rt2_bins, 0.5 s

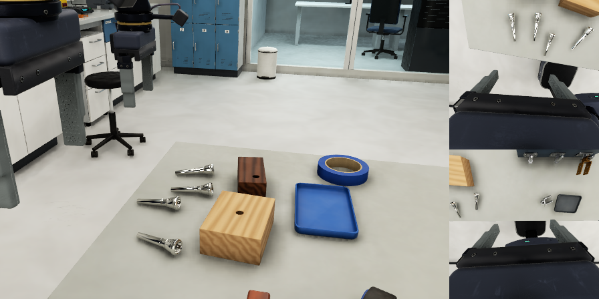R 442 59 273, 0 0 -100, 0 -100 0, 110. L 380 518 202, 0 0 -100, 0 -100 0, 110. Camera 635 -248 427, -10 91 -40, 99 11 2

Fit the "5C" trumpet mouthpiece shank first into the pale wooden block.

0 128 128 128 128 128 128 0 142 114 117 129 143 123 93
